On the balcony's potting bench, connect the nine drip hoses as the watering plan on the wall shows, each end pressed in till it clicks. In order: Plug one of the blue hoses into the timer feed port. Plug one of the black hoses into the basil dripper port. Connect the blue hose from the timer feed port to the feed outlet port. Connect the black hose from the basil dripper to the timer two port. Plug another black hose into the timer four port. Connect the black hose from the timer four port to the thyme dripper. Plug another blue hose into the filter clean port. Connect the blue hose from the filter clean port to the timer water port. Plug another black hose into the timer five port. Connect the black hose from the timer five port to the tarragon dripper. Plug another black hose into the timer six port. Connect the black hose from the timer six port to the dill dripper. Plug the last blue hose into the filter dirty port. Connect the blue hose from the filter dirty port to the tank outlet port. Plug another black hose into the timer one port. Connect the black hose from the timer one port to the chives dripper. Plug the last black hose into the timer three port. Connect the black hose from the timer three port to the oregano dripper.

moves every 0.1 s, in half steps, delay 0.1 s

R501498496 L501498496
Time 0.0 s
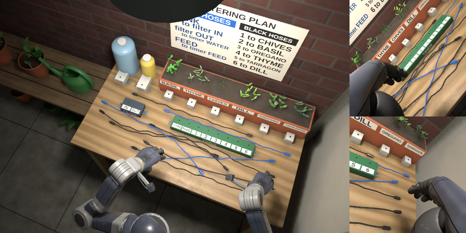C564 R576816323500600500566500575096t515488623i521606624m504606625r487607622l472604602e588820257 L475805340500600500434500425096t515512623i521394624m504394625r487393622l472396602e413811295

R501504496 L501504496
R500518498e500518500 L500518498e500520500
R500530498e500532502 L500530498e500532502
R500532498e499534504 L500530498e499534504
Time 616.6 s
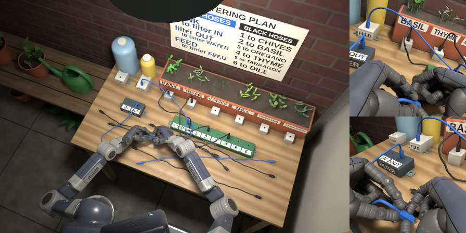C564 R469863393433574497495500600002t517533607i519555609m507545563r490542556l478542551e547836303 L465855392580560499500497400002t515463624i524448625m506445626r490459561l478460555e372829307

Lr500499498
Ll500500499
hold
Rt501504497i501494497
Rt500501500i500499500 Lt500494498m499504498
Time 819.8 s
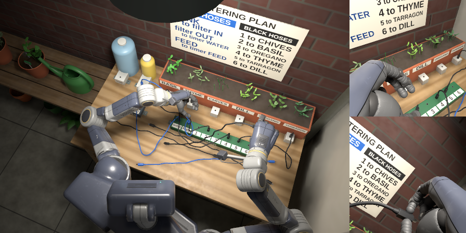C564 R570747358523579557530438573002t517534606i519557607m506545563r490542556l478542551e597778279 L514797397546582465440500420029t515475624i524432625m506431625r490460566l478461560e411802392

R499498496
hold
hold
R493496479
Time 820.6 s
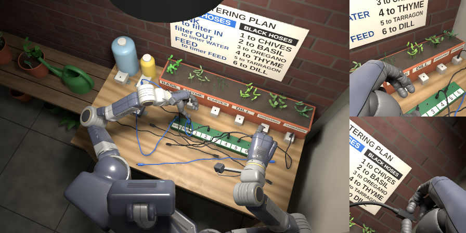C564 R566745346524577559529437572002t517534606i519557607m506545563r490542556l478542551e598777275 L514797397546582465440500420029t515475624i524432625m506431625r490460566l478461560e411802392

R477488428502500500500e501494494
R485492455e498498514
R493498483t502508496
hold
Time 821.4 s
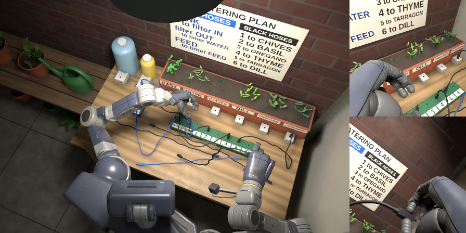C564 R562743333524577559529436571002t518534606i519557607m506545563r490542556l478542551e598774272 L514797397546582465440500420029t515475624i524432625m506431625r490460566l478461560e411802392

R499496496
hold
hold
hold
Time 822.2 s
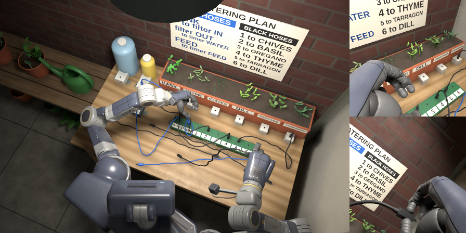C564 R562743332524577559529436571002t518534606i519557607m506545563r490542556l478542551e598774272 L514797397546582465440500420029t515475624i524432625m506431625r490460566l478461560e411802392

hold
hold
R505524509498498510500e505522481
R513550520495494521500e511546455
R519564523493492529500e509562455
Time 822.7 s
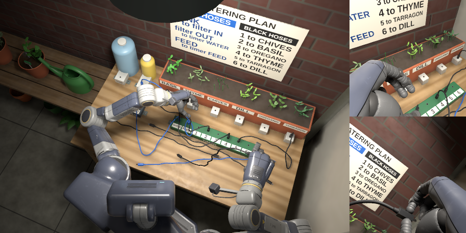C564 R562745333522578559530437572002t518534606i519557607m506545563r490542556l478542551e598776270 L514797397546582465440500420029t515475624i524432625m506431625r490460566l478461560e411802392

R520570525493490531500e503580482
R520574527491490533500e497590504
R518576529491490533500e491592507 L501500494
R519578523491490531500 L516504474499498496500
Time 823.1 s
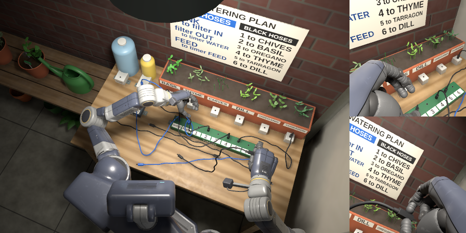C564 R566761339498584554539450578002t518534606i519557607m506545563r490542556l478542551e599792265 L514797397546582465440500420029t515475624i524432625m506431625r490460566l478461560e411802392

R520580515491490531500 L534508451495496493500
R520584503493492531500 L547510432492494489500
R521586495493492529500 L555512421492492487500e537504512
R520586487492492527500 L557514418492490487500
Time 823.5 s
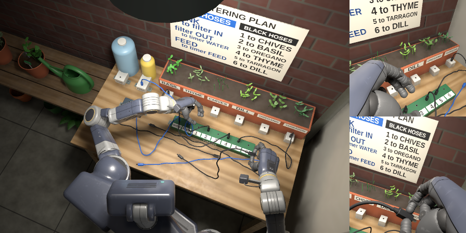C564 R569779343474584548543466584002t518534606i519557607m506545563r490542556l478542551e594813264 L521798388551578464442500419029t515475624i524432625m506431625r490460566l478461560e415804393

R517586480492492525500 L557512420492490487500
R516584476494494523500e446574468 L557512420490492486500
R516582474494494523500 L557514420490492486500
R516582472492494523500 L555514419492490487500
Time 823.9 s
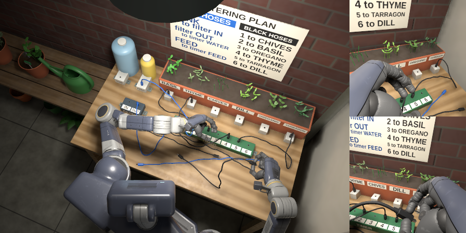C564 R573799340454579541543479588002t518534606i519557607m506545563r490542556l478542551e583832258 L535801371561570463448500415029t515475624i524432625m506431625r490460566l478461560e428805396

R516584474492492523500 L556514422492490487500e595510498
R516584474492492523500 L556514422490492486500e597510490
R516582474492494523500 L556514422490492486500e600514481
R514570478495494519500 L556514424492490487500e601516473
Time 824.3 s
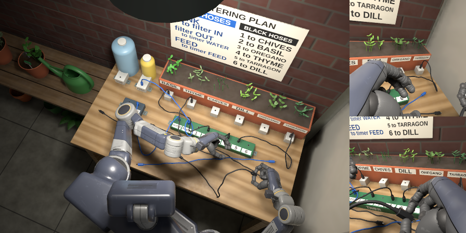C564 R576817334438571534541492591002t518534606i519557607m506545563r490542556l478542551e570845253 L549804353570561463453499412028t515475624i524432625m506431625r490460566l478461560e449807396

R509556483496494514500 L556518428492492489500e592518466
R503532490497498508500 L550522441495494491500e572518466
L545528458497496493500e551518471
L538530473e534516477
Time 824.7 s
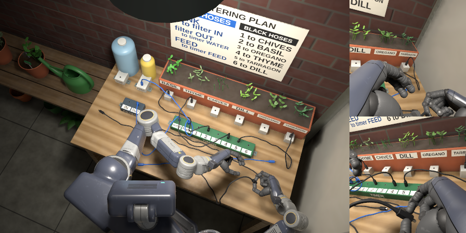C564 R579830330429564530538500592002t518534606i519557607m506545563r490542556l478542551e562849252 L563809337577552464459498409028t515475624i524432625m506431625r490460566l478461560e471812388

L533530483e523514481
L528528486e519510483
L526526488e514508486
L513514492
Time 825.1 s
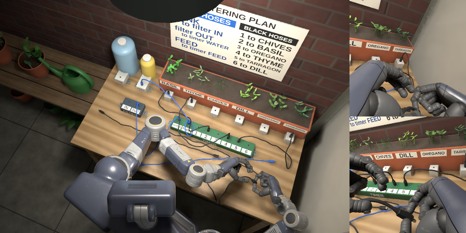C564 R578830330429564529538500592002t518534606i519557607m506545563r490542556l478542551e563849252 L571815333578551464459498409028t515475624i524432625m506431625r490460566l478461560e475814385

hold
hold
hold
hold
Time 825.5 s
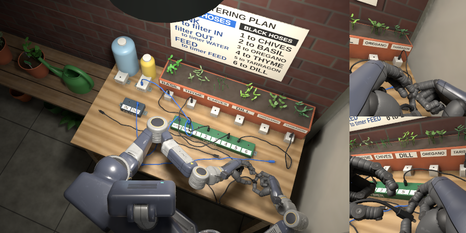C564 R579830330429564530538500592002t518534606i519557607m506545563r490542556l478542551e563849252 L573817332578551464459498409028t515475624i524432625m506431625r490460566l478461560e476814384

L498498500
L498498502
R498500502
L496498501
hold
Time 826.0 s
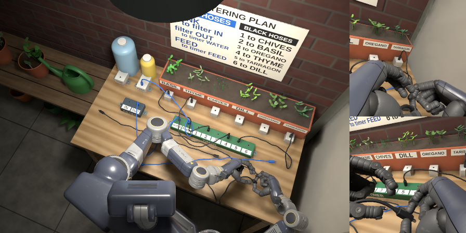C564 R579830330429564530538500592002t518534606i519557607m506545563r490542556l478542551e563849252 L573817333578551464459498409028t515475624i524432625m506431625r490460566l478461560e476814384

R496498499
hold
L498502498502500502500t500499500
L501506496505500507500t500494499i500502500m500502500r500500499l500500499
L503508496507498509500t500497500m500503500r500501500l501500500
L505510495505498509500t500497500i500501500m500501500
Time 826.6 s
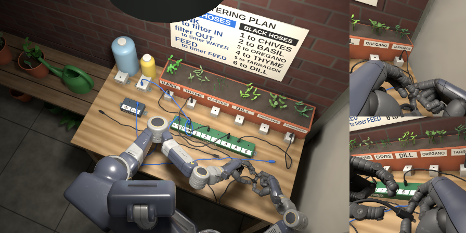C564 R578830331429564530538500592002t518534606i519557607m506545563r490542556l478542551e563849252 L573818332577554465459499409027t515473624i524432625m506432625r490460566l478461559e477814384

L505510495506500511500t500494499i499503500m500503499r500500498l500500499
L503510494506500511500t500499500i500500501m500501500r500499500l500500501
L503510494507498509500t500496499i500502500m500503500r500499499l500500499
L503510496507498509500t500501500i500500499m500500501r500500501l500500501
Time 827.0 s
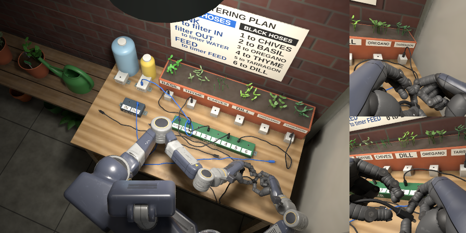C564 R579830330429564530538500592002t518534606i519557607m506545563r490542556l478542551e563849252 L574821332572561468460499408018t516468624i523435625m506435625r490460565l479461559e481811382

L501508496505500507500t500503501i500501500
L500502498
hold
hold
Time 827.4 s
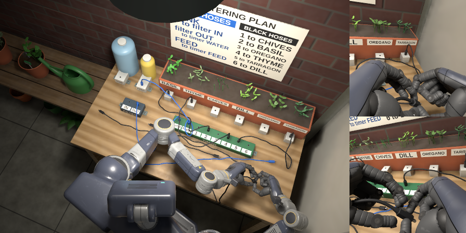C564 R579830330429564530538500592002t518534606i519557607m506545563r490542556l478542551e563849252 L575823331569566471460501408021t515470624i523435625m506435625r490460566l478461560e484810381

L496498499
hold
hold
L496500499
Le502492502
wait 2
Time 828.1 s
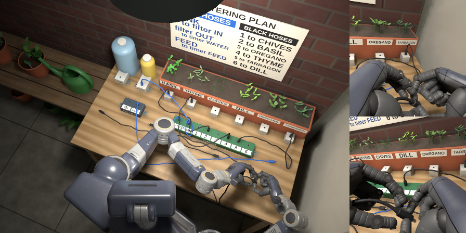C564 R579830330429564530538500592002t518534606i519557607m506545563r490542556l478542551e563849252 L575823331569566471460501408021t515471625i524435626m506435625r490460566l478461560e484810381

hold
Lt500494500i500506500m500505500
hold
Lt500494500i500506500m500506500
Lt500495500i500506500m500506500
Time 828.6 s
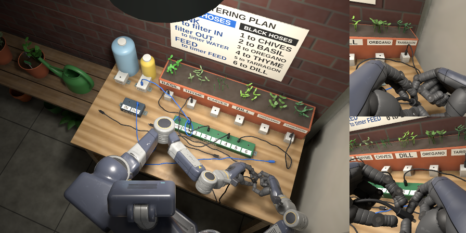C564 R578830330429564530538500592002t518534606i519557607m506545563r490542556l478542551e563849252 L575823331569566471460501408013t515467625i524440626m506439626r490460566l478461560e484809381

Lt500495500i500506500m500506500
Lt500500499m500506500
Lt500497499m500501499
Lt500491497i499504498m500502498r500500499l501500499
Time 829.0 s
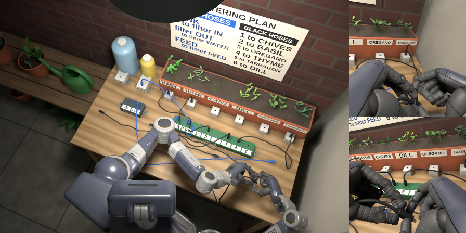C564 R579830330429564530538500592002t518534606i519557607m506545563r490542556l478542551e563849252 L575823331569566471460501408006t515465625i524444626m506444626r490460566l478461560e484809381

Lt500490497i499504498r500500497l501500497
hold
Lt501492498m500503499r500500497l501500497
Lr500500497l501500497
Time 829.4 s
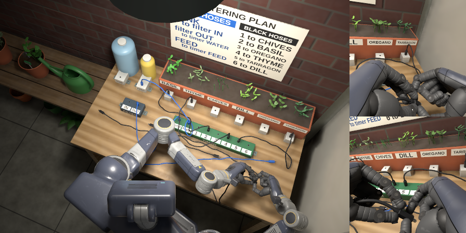C564 R579830330429564530538500592002t518534606i519557607m506545563r490542556l478542551e563849252 L575823331569566471460501408004t515463624i524445626m506444625r490460564l479461557e484809381

Lm500504498
Lr500500497l500499498
hold
Rt500504498i500497499
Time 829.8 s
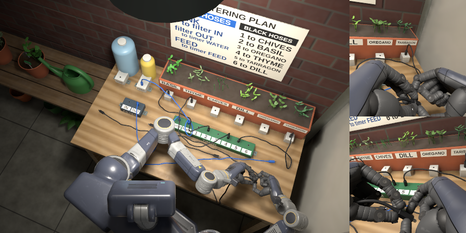C564 R579830330429564530538500592002t518534606i519557607m506545563r490542556l478542551e563849252 L575823331569566471460501408004t515463624i524445626m507444625r490460560l479460554e484809381

Rt500501500i500499500 Lt501494499r500499499l500499499
Rt500498500i500501500 Lr500498499
Rt501497500i500502499
Rt501496500i500504499 Lt500494498m500503499r499499500l500500501
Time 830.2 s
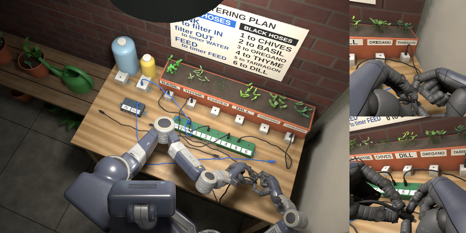C564 R579830330429564530538500592004t517533607i519558608m506545563r490542556l478542551e563849252 L575823331569566471460501408002t516462625i524447625m507444625r490459559l479459553e484809381

Rt500492501i499509500m500499503r500499502l500499501 Lt500495498r500500501
Rt498486500i498516500m500499506r500497503l500498504
Rt498490500r500498506l500499503 Lr500500501
Rm500500506r500499504l501499505
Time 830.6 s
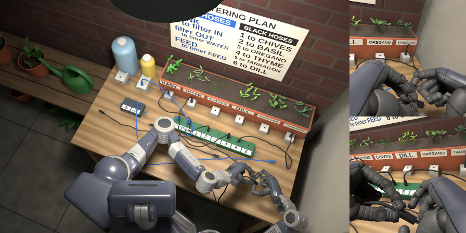C564 R578830331429564530538500592021t517521607i517571607m506544567r490540559l478540554e563849252 L575823331569566471460501408001t515462624i524447625m507445625r490458559l478459554e484809381

Rm500500505r500500503
Rm500499505r500500502l501499504
Rr500500502l500500502
R503496496i500500501r500500502l500500502 L496498499
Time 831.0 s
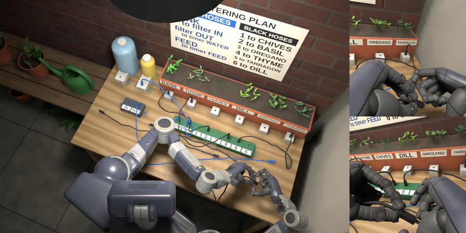C564 R578830331429564530538500592026t516519607i517576607m506543573r490540563l479539558e563849252 L575823331569566471460501408001t515462624i524447625m507445625r490458560l478459554e484809381

R513490492r500500502 L496496499
R526486490r500500502 L498496502500500502500
R534486489502500498500 L499498506
R537490498505500493500 L501504518503500509500
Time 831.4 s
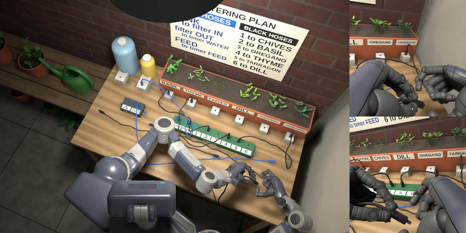C564 R583828329430564530538499592026t516519607i517576608m506543574r490540566l479539560e565848252 L575823331569567471460500408001t515462624i524447625m507445625r490458560l478459554e484809381

R533498509508502489500 L504512539507500519500
R526506518510502485500 L507520558512500528500
R521510521511502483500 L510526568513500532500e500470510
R519512523511502483500 L511528573513500534500e505466507
